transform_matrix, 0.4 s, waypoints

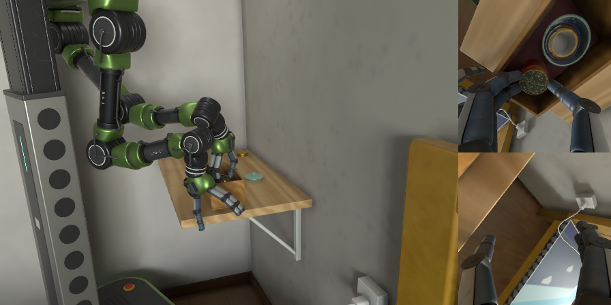R 202 -484 21, 22 -46 -86, 36 -79 50, 126, tips 0 -75 146, 12 74 147, -12 74 147. L 321 -371 88, -1 -1 -100, 98 19 -1, 40, tips 0 29 145, 12 -29 146, -12 -27 146. Base. Camera -424 -1310 515, 61 74 -27, 76 -64 -5
right matrix: 0.908 0.360 0.215 0.202 0.420 -0.785 -0.455 -0.484 0.005 0.504 -0.864 0.021; gripper: 0.126; thumb: 0.000 -0.075 0.146; index: 0.012 0.074 0.147; middle: -0.012 0.074 0.147
left matrix: -0.191 0.981 -0.013 0.321 0.982 0.191 -0.005 -0.371 -0.003 -0.013 -1.000 0.088; gripper: 0.040; thumb: 0.000 0.029 0.145; index: 0.012 -0.029 0.146; middle: -0.012 -0.027 0.146
base: 0.000 0.000 0.000

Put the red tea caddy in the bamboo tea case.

right matrix: 0.908 0.360 0.216 0.202 0.420 -0.785 -0.456 -0.484 0.005 0.505 -0.863 0.021
left matrix: -0.190 0.982 0.001 0.319 0.982 0.190 -0.003 -0.371 -0.003 0.000 -1.000 0.076; gripper: 0.026; index: 0.012 -0.028 0.146; middle: -0.012 -0.026 0.146
